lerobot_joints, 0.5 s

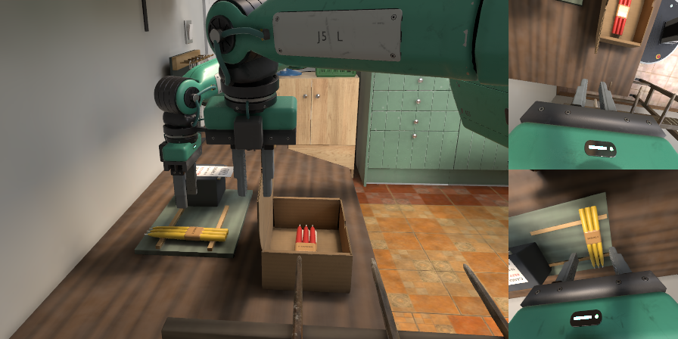R joints 87 7 -102 54 -85 79 -122, 737 -26 116, 0 0 -100, 20 98 -1, 61. L joints 98 51 -95 97 103 -84 -53, 608 261 247, -3 -17 -98, -99 16 0, 23. Torso joints 639. Base. Camera 630 802 464, -4 -94 -34, -100 5 -2
{"right_j1.pos": 87.5, "right_j2.pos": 6.7, "right_j3.pos": -101.7, "right_j4.pos": 53.6, "right_j5.pos": -85.0, "right_j6.pos": 79.0, "right_j7.pos": -122.0, "right_grip.pos": 55, "left_j1.pos": 97.6, "left_j2.pos": 50.8, "left_j3.pos": -95.2, "left_j4.pos": 96.9, "left_j5.pos": 102.7, "left_j6.pos": -84.1, "left_j7.pos": -53.5, "left_grip.pos": 21, "t1.pos": 639.2, "forward.pos": 0.0, "left.pos": 0.0, "turn_left.pos": 0.0}

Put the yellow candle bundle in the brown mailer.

{"right_j1.pos": 81.1, "right_j2.pos": 4.2, "right_j3.pos": -103.5, "right_j4.pos": 48.3, "right_j5.pos": -87.4, "right_j6.pos": 73.8, "right_j7.pos": -123.9, "right_grip.pos": 51, "left_j1.pos": 97.6, "left_j2.pos": 50.8, "left_j3.pos": -95.2, "left_j4.pos": 97.0, "left_j5.pos": 102.7, "left_j6.pos": -84.1, "left_j7.pos": -53.4, "left_grip.pos": 21, "t1.pos": 639.2, "forward.pos": -0.1, "left.pos": 0.0, "turn_left.pos": 0.0}
